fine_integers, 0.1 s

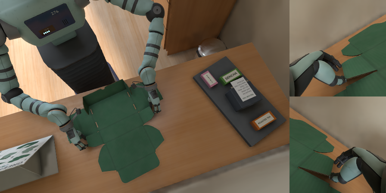R 579 -161 25, 31 19 -93, 94 -22 26, 25, tips 12 21 104, 18 59 105, 3 58 105. L 610 222 25, 27 -25 -93, -96 -7 -26, 25, tips 12 -21 105, 18 -59 106, 3 -58 105. Base. Camera 842 67 983, -31 15 -94, 51 86 -3
57856,-16138,2548,23530,19323,5675,2516,1192,2086,10410,1777,5887,10526,347,5837,10520,61009,22206,2465,-22102,21399,-5846,2477,1202,-2107,10491,1801,-5903,10555,321,-5786,10513,0,0,0

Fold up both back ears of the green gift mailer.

58017,-15672,3111,24274,18311,6034,2482,1274,2058,10421,1868,5787,10545,350,5764,10583,61144,21737,3009,-22966,20462,-6208,2518,1302,-2107,10391,1952,-5953,10590,323,-5802,10519,4,7,1
